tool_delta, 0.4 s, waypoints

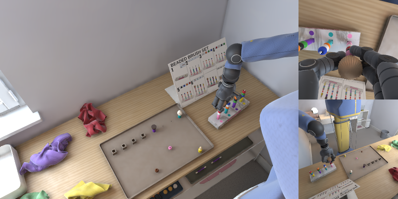R 329 1100 797, 0 100 0, -78 0 -62, 5, tips 0 -15 176, 15 12 177, -15 14 177. Base. Camera 1258, -5 79 61, 100 6 0

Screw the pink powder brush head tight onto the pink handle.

R501502499500500589495t500519491i500487494m500488495 B500500500
